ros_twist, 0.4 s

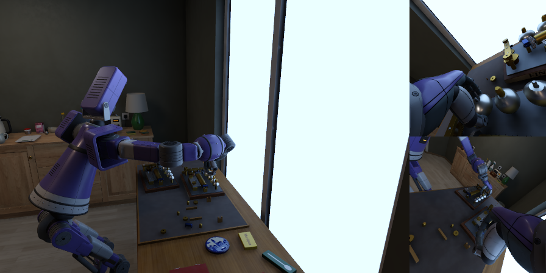R 472 -428 205, 0 0 -100, 18 98 0, 0, tips 17 40 106, 20 51 107, 6 43 68, -10 41 61. L 556 83 76, 21 6 -97, -98 1 -21, 48, tips 15 -12 124, 24 -76 126, 6 -74 125, -10 -43 56. Base. Camera -410 -1273 748, 68 68 -27, 71 -70 0

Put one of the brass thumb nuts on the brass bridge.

right_twist: {linear: {x: 0.000, y: 0.000, z: 0.000}, angular: {x: 0.00, y: 0.00, z: 0.00}}
right_gripper: {position: 0.000}
right_thumb: {thumb_x: 0.000, thumb_y: 0.000, thumb_z: 0.000}
right_index: {index_x: 0.000, index_y: 0.000, index_z: 0.000}
right_middle: {middle_x: 0.000, middle_y: 0.000, middle_z: 0.000}
right_ring: {ring_x: 0.000, ring_y: 0.000, ring_z: 0.000}
left_twist: {linear: {x: 0.000, y: 0.000, z: 0.000}, angular: {x: 0.00, y: 0.00, z: 0.00}}
left_gripper: {position: 0.065}
left_thumb: {thumb_x: 0.000, thumb_y: 0.011, thumb_z: 0.000}
left_index: {index_x: 0.000, index_y: -0.024, index_z: 0.001}
left_middle: {middle_x: 0.000, middle_y: -0.027, middle_z: 0.000}
left_ring: {ring_x: 0.000, ring_y: 0.005, ring_z: 0.018}
cmd_vel: {linear: {x: 0.000, y: 0.000}, angular: {z: 0.000}}
